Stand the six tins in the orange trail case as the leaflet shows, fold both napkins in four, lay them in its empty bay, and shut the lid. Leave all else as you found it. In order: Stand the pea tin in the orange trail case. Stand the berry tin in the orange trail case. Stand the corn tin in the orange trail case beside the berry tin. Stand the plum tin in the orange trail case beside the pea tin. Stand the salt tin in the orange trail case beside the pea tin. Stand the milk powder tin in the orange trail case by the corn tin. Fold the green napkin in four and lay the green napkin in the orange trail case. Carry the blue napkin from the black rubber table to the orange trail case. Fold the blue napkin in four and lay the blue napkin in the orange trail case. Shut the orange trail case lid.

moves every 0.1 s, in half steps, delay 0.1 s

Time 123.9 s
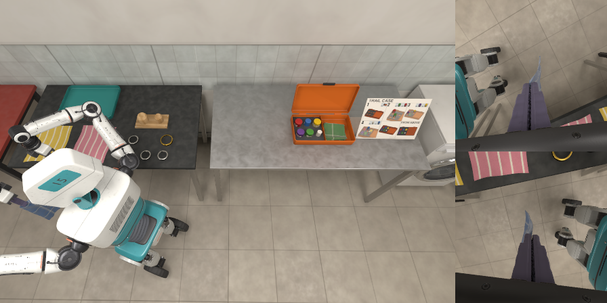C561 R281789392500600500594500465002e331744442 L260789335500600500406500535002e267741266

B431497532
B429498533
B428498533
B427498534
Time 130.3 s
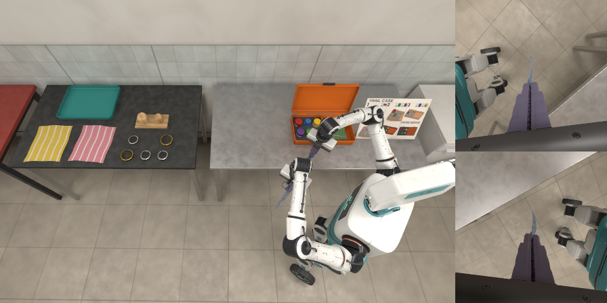C561 R611789401500600500579500439002e676744432 L574789354500600500421500561002e564741282

hold
L502500498
hold
hold
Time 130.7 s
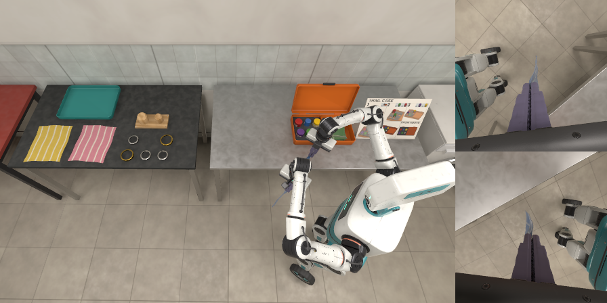C561 R611789401500600500579500439002e675744432 L574789354500600500421500561002e563741282

hold
hold
hold
hold
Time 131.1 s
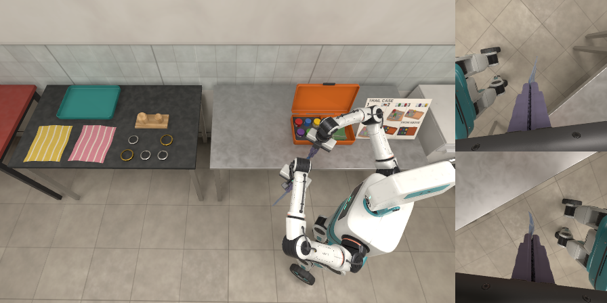C561 R611789401500600500579500439002e675744432 L574789354500600500421500561002e563741282

hold
hold
hold
hold
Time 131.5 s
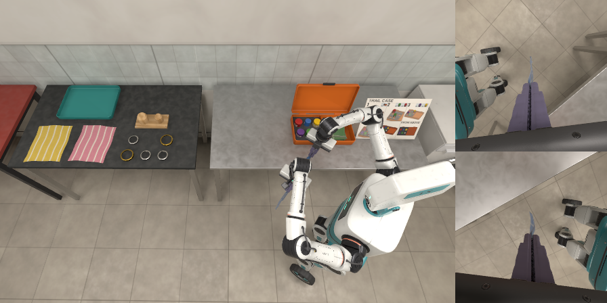C561 R611789401500600500579500439002e675744432 L574789354500600500421500561002e563741282

hold
hold
hold
hold
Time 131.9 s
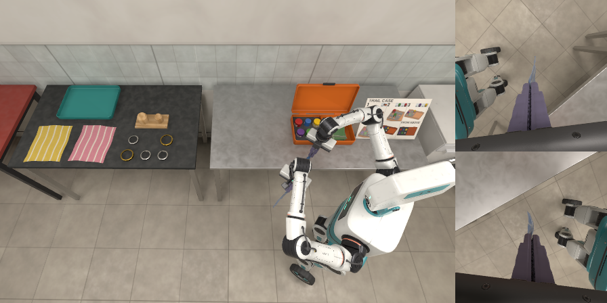C561 R611789401500600500579500439002e675744432 L574789354500600500421500561002e563741282

hold
hold
hold
hold
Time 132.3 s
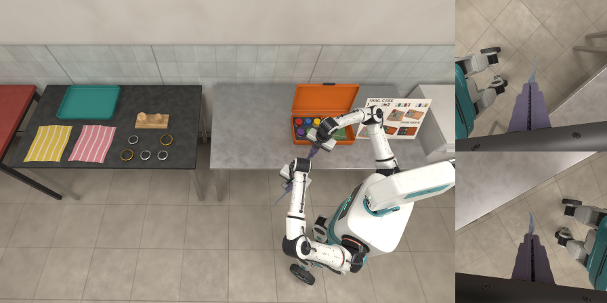C561 R611789401500600500579500439002e675744432 L574789354500600500421500561002e563741282

hold
hold
hold
hold
B502500497
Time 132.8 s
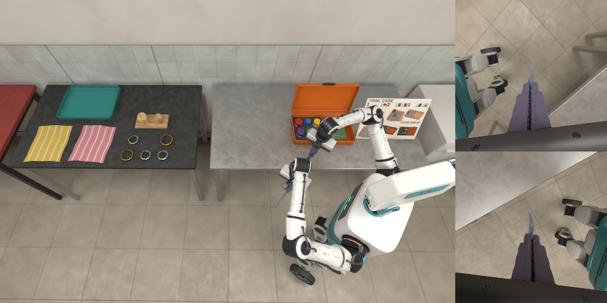C561 R611789401500600500579500439002e675744432 L574789354500600500421500561002e563741282

B509500487
B520499470
B530499454
R499504508 L499502508 B538498442
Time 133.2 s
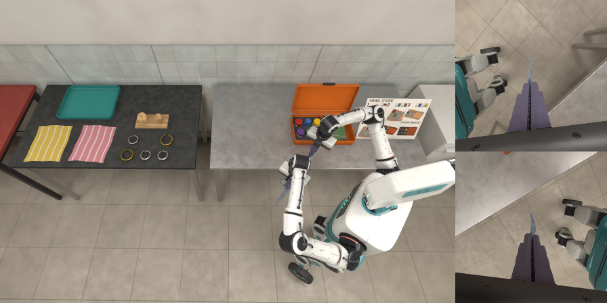C561 R611789406500600501577501436002e677744434 L573789360500600501424500564002e559741289

B542498436
B542498435
B539498440
R502498498 B532498450
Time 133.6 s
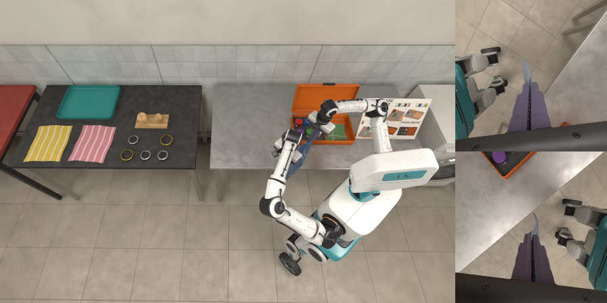C561 R616789429500600500563500423002e687745443 L570789391500600500437500578002e543741323

B523499464
R501498496 B512499482
L499498494 B507500492
R497498496 B515500489
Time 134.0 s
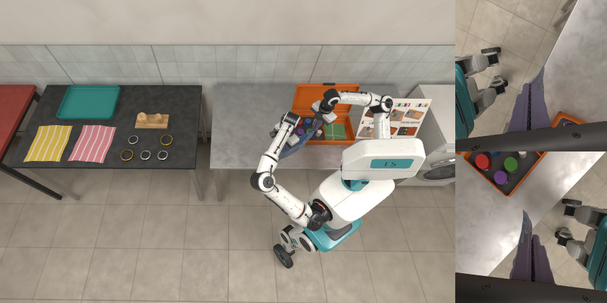C561 R622789442500600500554500416002e693745448 L571789410500600499446501584002e537741346

B530500478
R498504509 B545499467
B554498460
L501502504 B557497458
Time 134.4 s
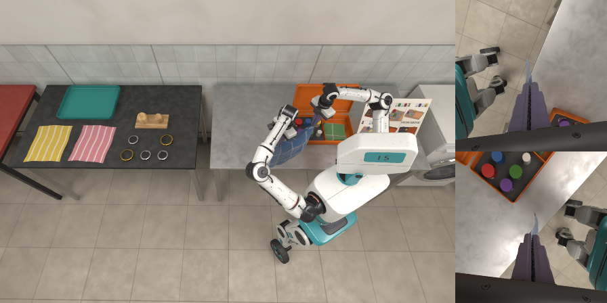C561 R622789456500600500547500412002e694744459 L569789428500600500453500588002e529741371

B554498460
B546499466
B534499474
B519499485
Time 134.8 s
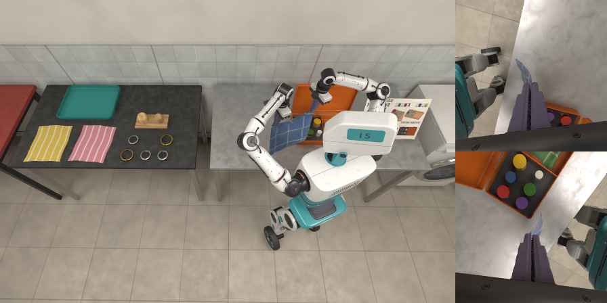C561 R624789477500600500538500407002e696745470 L569789454500600499462501593002e524741397

L501498493
hold
hold
R498500501
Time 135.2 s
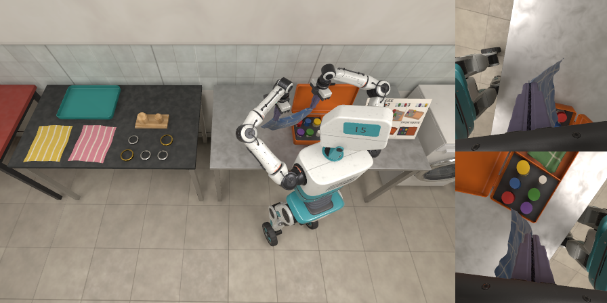C561 R626789481500600500535500407002e697745473 L570789460500600500465500594002e523741405

hold
hold
hold
hold
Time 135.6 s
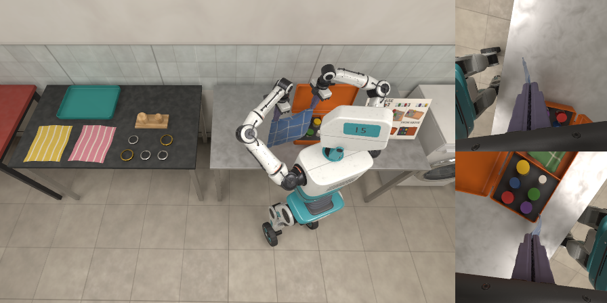C561 R626789481500600500535500407002e697744473 L570789460500600500465500594002e523741404

hold
hold
hold
hold
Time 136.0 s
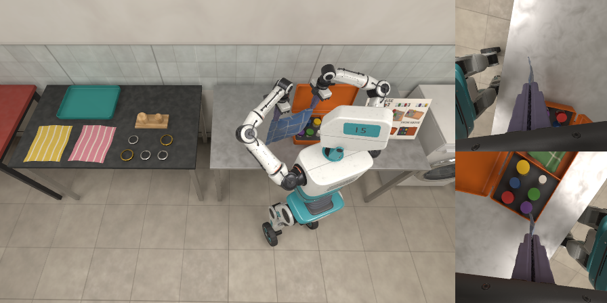C561 R626789481500600500536500407002e697744473 L570789460500600500465500594002e523741404

hold
hold
hold
hold
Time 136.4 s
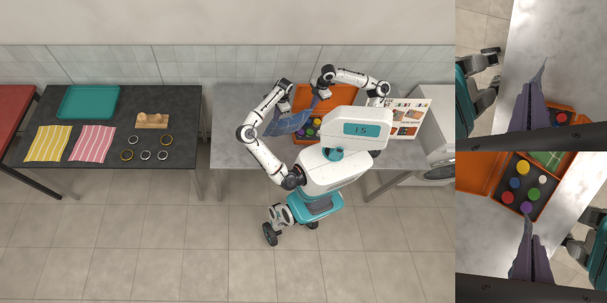C561 R626789481500600500536500407002e697744473 L570789460500600500465500594002e523741404

hold
hold
hold
hold
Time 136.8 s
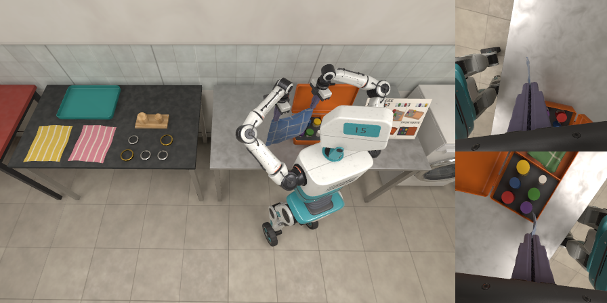C561 R626789481500600500535500407002e697744473 L570789460500600500465500594002e523741404

hold
hold
hold
hold
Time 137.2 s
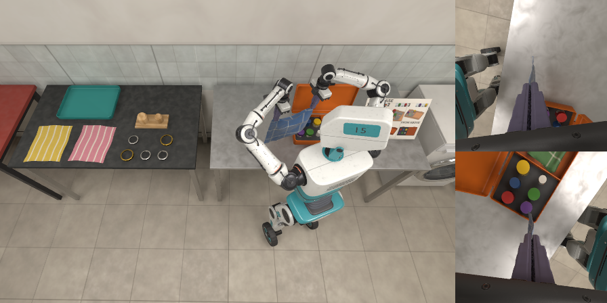C561 R626789481500600500535500407002e697744473 L570789460500600500465500594002e523741404

hold
hold
hold
hold
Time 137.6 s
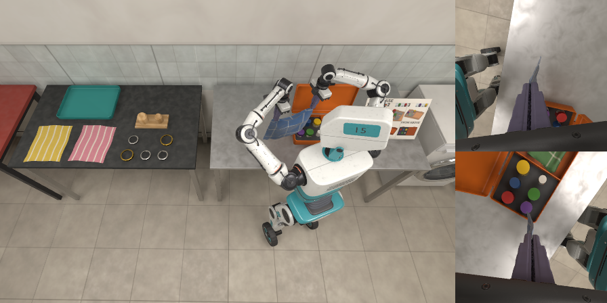C561 R626789481500600500535500407002e697744473 L570789460500600500465500594002e523741404

hold
hold
hold
hold
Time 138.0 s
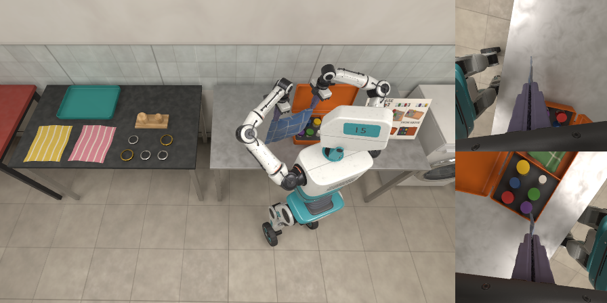C561 R626789481500600500535500407002e697744473 L570789460500600500465500594002e523741404

hold
hold
hold
hold
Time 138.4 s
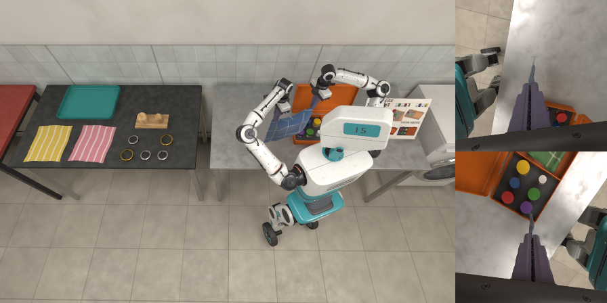C561 R626789481500600500535500407002e697744473 L570789460500600500465500594002e523741404

hold
hold
hold
hold
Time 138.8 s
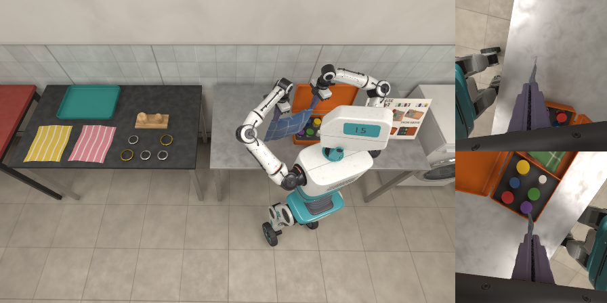C561 R626789481500600500535500407002e697744473 L570789460500600500465500594002e523741404

hold
hold
hold
hold
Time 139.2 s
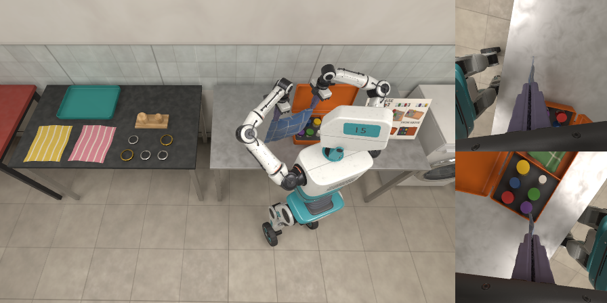C561 R626789481500600500535500407002e697744473 L570789460500600500465500594002e523741404

hold
hold
hold
hold
